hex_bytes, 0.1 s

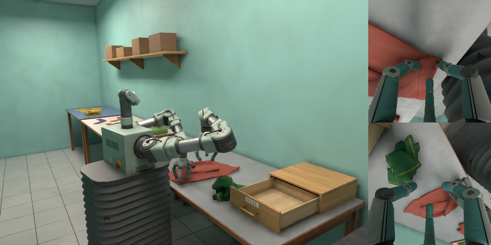R 110 482 1421, -1 99 14, -79 -9 61, 59, tips 0 -38 146, 32 19 147, -32 19 147. L -38 654 1548, -8 99 14, -14 13 -98, 42, tips 0 29 147, 25 -15 146, -25 -14 147. Base. Camera 691, 0 20 98, 100 3 0

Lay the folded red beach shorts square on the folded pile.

8008008008008008009518008008008008008008008008007E87DF7AF7E88057CCB0B800800800800800800800800800800800800
